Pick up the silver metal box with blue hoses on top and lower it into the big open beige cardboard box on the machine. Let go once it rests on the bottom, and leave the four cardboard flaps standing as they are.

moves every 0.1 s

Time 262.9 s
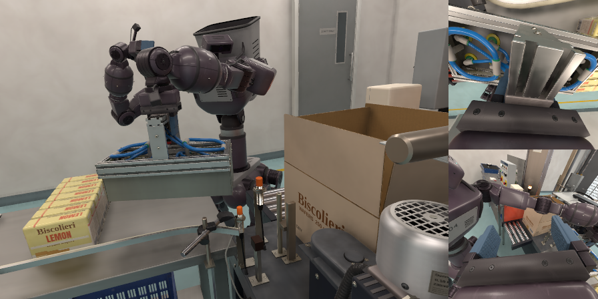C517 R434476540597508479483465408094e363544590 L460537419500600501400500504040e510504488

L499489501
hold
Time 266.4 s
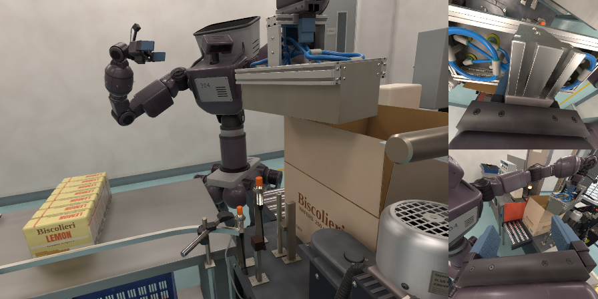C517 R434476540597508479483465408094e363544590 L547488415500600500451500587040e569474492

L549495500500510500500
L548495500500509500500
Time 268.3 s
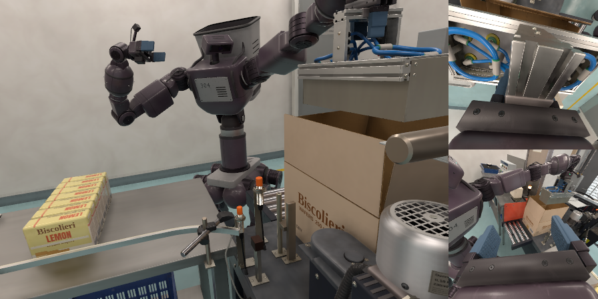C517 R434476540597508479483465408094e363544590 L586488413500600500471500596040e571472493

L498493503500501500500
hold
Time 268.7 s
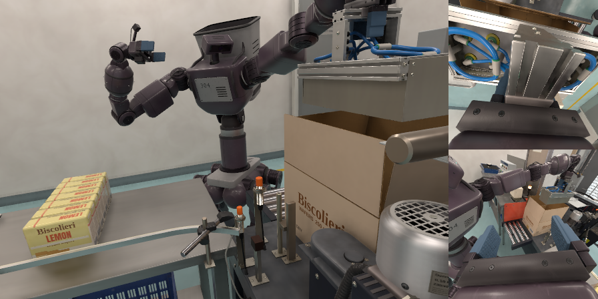C517 R434476540597508479483465408094e363544590 L586488413500600500472500596040e570472493

R499501501 L500493503
R499504501e496502501
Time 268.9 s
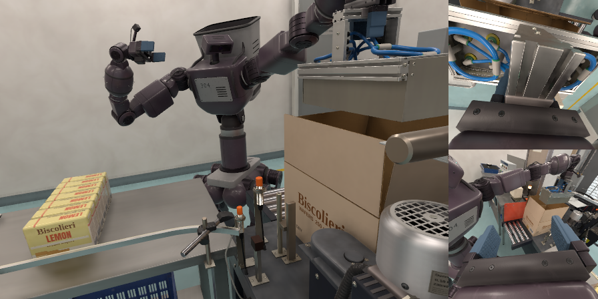C517 R434476540597508479483465408094e363545590 L586488413500600500472500596040e570472493

R499506501e494503500 L499493503
R499507501e494505498 L499493503e506503500
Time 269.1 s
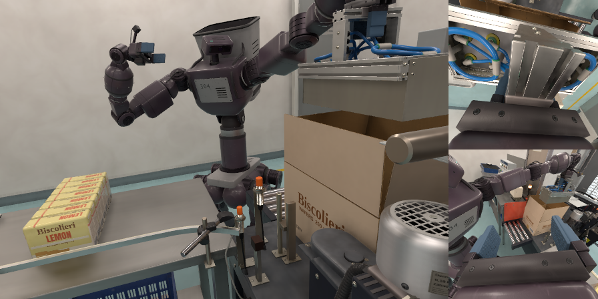C517 R434478540597508479483465408094e362546591 L586488413500600501472500596040e571473493

R499506501500500500500e494506497 Le505502501
R499507502e494508497 Le511507501
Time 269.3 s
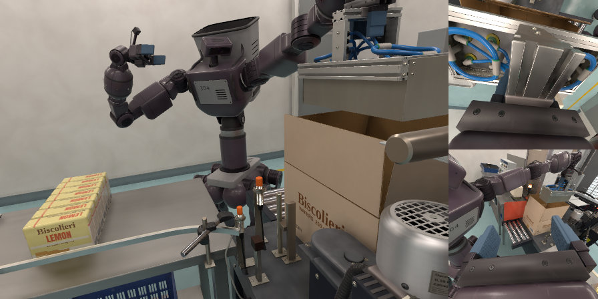C517 R434480540597508479483466408094e360547590 L586488413500600500472500596040e572474493

R499509501e494509496 Le502504498
R500510501500500499500e492510495 Le502506496
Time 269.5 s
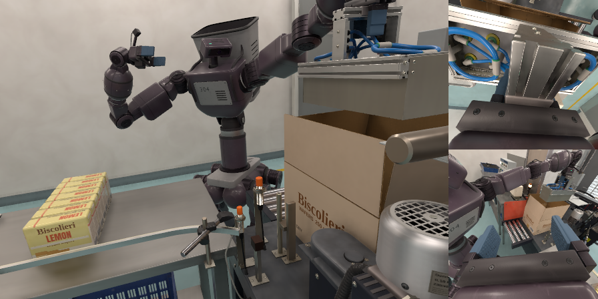C517 R434482540597508479483465408094e360549589 L586487414500600500472500596040e573475493

R499511500e491511494 Le501507497
R499508501500500500500e493508494 Le501500499
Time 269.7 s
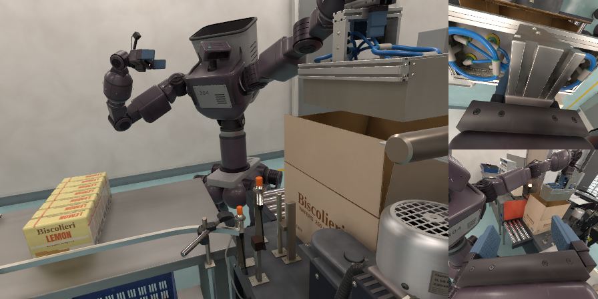C517 R433485539597507479482466407094e357551588 L585489413501600501472499596040e574477492

R500508505e494509495 L500490505e501499500
R500507504e494508496 L501491505499499500500e500498500
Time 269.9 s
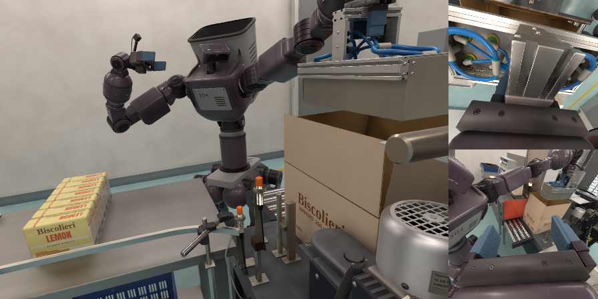C517 R434486539597508479483466407094e356553587 L586488413500600500472500596040e575477492

R499509501e494508496 L498495501e498499499
R499508501e495507496 Le503503500
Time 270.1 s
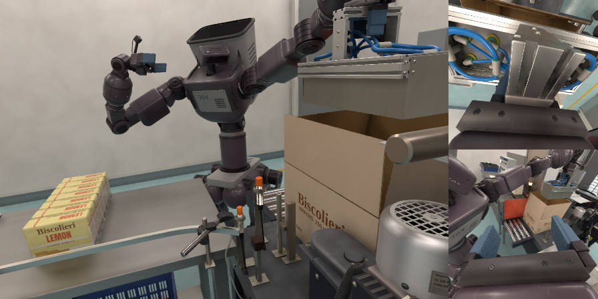C517 R434488540597508479483466408094e355555587 L586488414500600500471500596040e575478492

R500504503499500500500e495505496 Le496499499
R501501505e495502497
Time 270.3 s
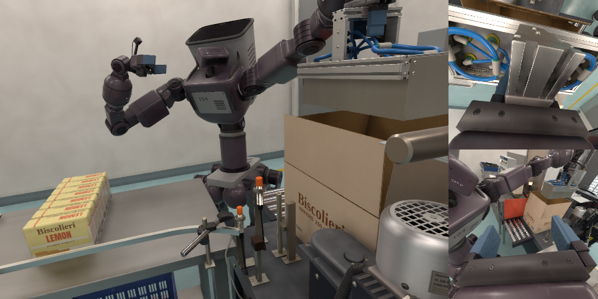C517 R434489540597508479483466408094e354556586 L586488413500600500472500596040e575478492

R500503503e496502498
Re498500499 L497496500
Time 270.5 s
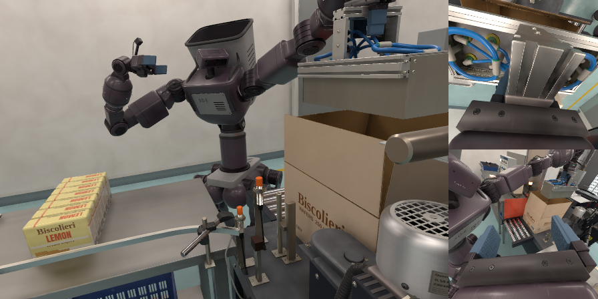C517 R434490540597508479483466408094e353556585 L586488414500600500471500596040e575478491

hold
hold
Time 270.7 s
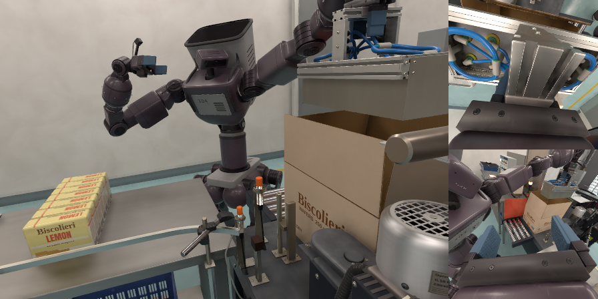C517 R434490540597508479483466408094e353556585 L586488413500600500472500596040e575479491

R499500502
R498501501500500500500
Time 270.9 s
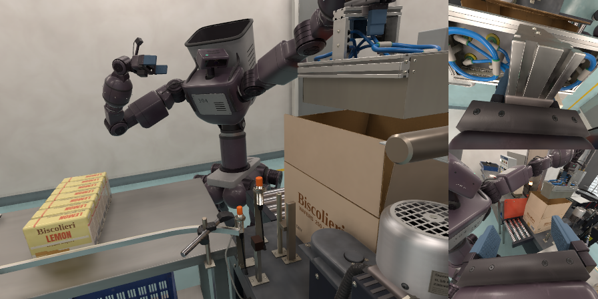C517 R434490540597508479483465408094e353556585 L586488414500600500471500596040e575478491

R499500501
hold
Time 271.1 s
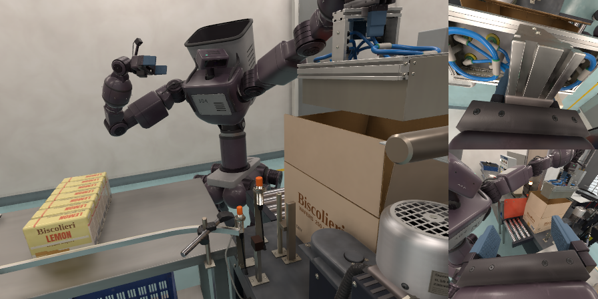C517 R434490540597508479483466408094e353556585 L585488413500600500472500596040e575479491

Le501495503
L499494502e500493504
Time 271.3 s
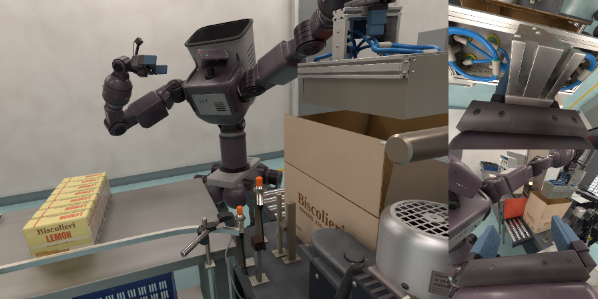C517 R434490540597508479483465408094e353556585 L586488414500600500472500596040e575478491

Le493489503
hold
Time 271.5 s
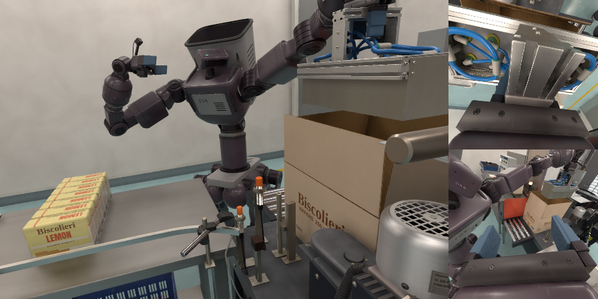C517 R434490540597508479483466408094e353556585 L585489413500600500472500596040e575477492

Le494488503
hold
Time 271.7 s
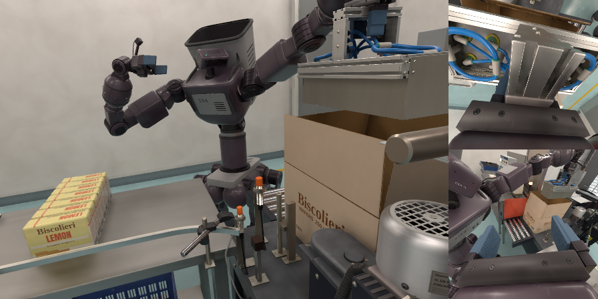C517 R434490540597508479483465408094e353556586 L586488413499600500472500596040e574475493

L499493502e493490501
Le493490502
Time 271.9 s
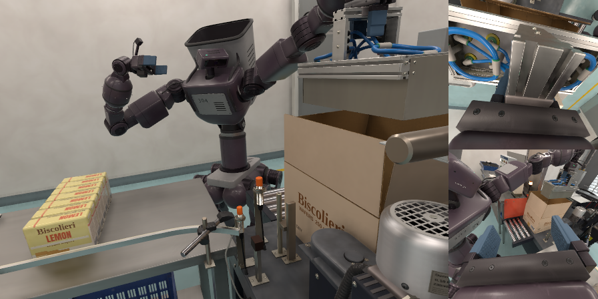C517 R434490540597508479483465408094e353556586 L586488413500600500472500596040e574474493

hold
Le494493501
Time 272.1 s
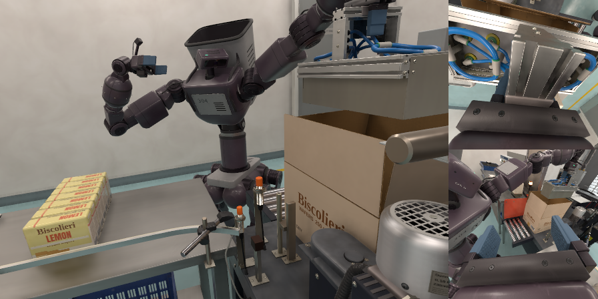C517 R434490540597508479483466408094e353556585 L585488413499600500472500596040e573473494

hold
Le493493501
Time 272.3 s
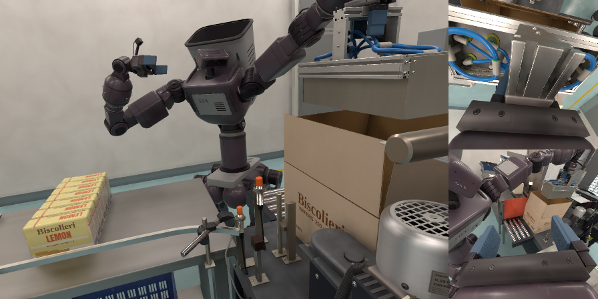C517 R434490540597508479483466408094e353556585 L586488413499600500472499596040e573472494

hold
Le494494501
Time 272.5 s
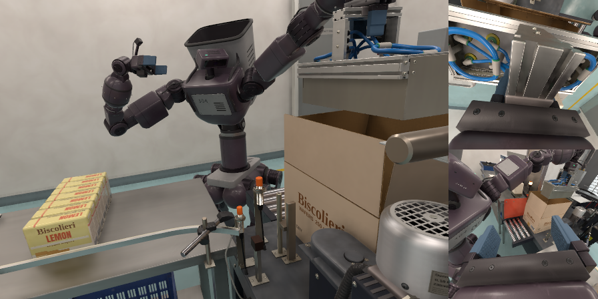C517 R434490540597508479483466408094e353556585 L585488413499600500472500596040e572471494

hold
L499494502500500499500
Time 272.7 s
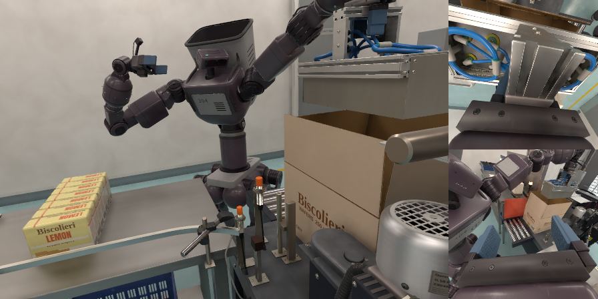C517 R434490540597508479483465408094e353556585 L586488413500600500472500596040e572470494

hold
hold
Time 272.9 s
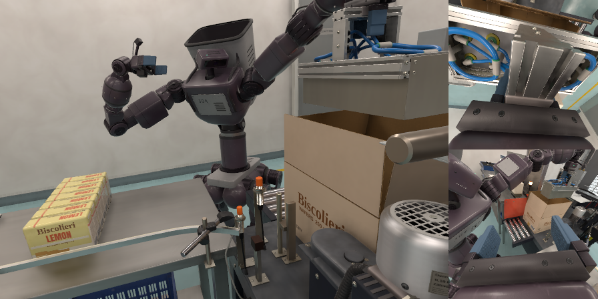C517 R434490540597508479483466408094e353556585 L586488413500600500472500596040e572470494

hold
L501499500
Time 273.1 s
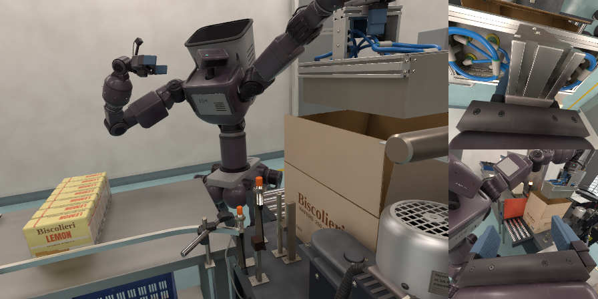C517 R434490540597508479483465408094e353556585 L586488414500600500472500596040e572470495

L503504498
L504510497
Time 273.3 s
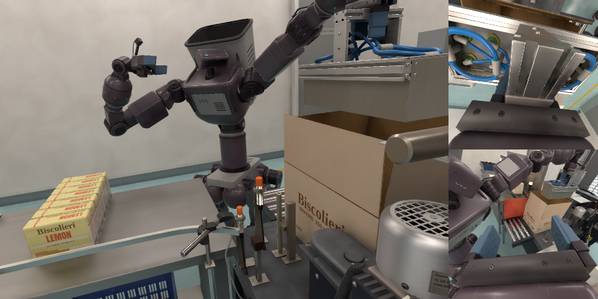C517 R434490540597508479483466408094e353556585 L586490412500600500472500596040e572471494

L504515499e511509500
L502519501e519512504
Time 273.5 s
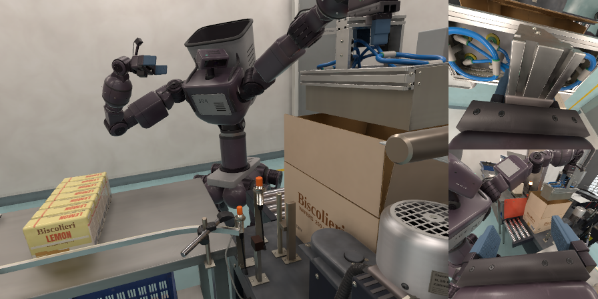C517 R434490540597508479483465408094e353556585 L587495412501600500472500596040e574473494

L501522502e522515506
L500524502e520516504
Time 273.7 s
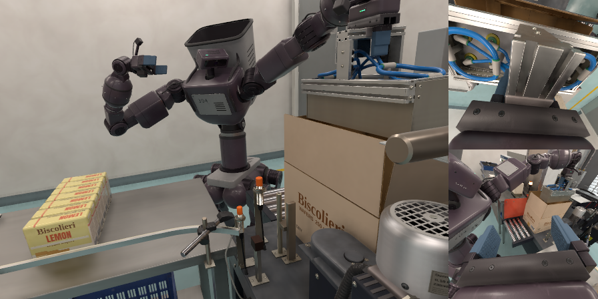C517 R434490540597508479483465408094e353556585 L588499412501600500471500596040e580476495

L500524503e519516505
L501523504e517516505
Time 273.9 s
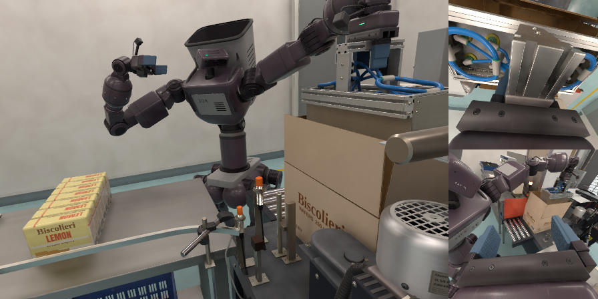C517 R434490540597508479483465408094e353556585 L588507412500600500471500596040e584480496

L502523504e516517505
L502523504e513514506
